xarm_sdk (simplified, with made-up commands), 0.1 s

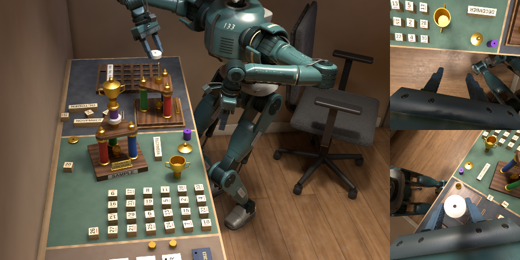R 382 -79 295, -12 47 -87, 97 23 -1, 49. L 391 337 206, 11 -9 -99, -65 -76 -1, 54. Base. Camera 1368 1315 1202, -52 -60 -60, -77 63 4
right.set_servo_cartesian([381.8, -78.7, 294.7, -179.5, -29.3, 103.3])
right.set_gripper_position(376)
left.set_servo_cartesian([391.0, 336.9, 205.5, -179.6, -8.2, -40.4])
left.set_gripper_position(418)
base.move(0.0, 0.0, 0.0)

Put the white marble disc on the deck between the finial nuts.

right.set_servo_cartesian([378.4, -66.9, 292.6, -179.6, -29.4, 103.3])
right.set_gripper_position(299)
left.set_servo_cartesian([391.0, 336.9, 205.7, -179.6, -8.2, -40.4])
base.move(0.0, 0.2, 0.0)
